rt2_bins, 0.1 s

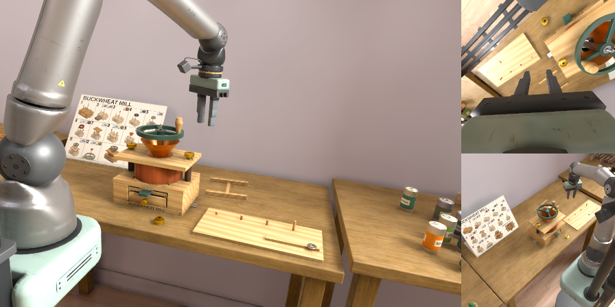R 412 -241 307, 1 0 -100, 51 86 0, 33. Base. Camera -475 -470 499, 94 16 -30, 20 -98 10

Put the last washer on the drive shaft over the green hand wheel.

0 124 111 126 128 128 128 178 128 128 128
